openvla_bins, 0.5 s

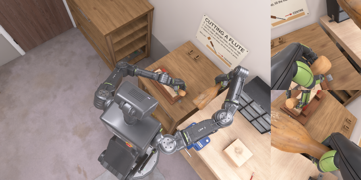R 561 -9 1303, 21 69 70, -56 -50 66, 0, tips 15 46 121, 22 48 125, 4 42 121, -12 47 122, -27 48 108. L 327 12 1416, 26 67 70, -84 52 -18, 32, tips 16 -22 124, 21 -70 125, 4 -68 125, -12 -64 121, -27 -65 109. Base. Camera 2278, -2 -42 -91

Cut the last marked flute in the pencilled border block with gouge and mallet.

128 128 128 128 128 128 0 128 128 128 128 128 128 128 128 128 128 128 128 128 128 128 127 126 124 123 128 134 45 128 128 128 128 128 128 128 128 128 128 128 128 128 128 128 128 128 128
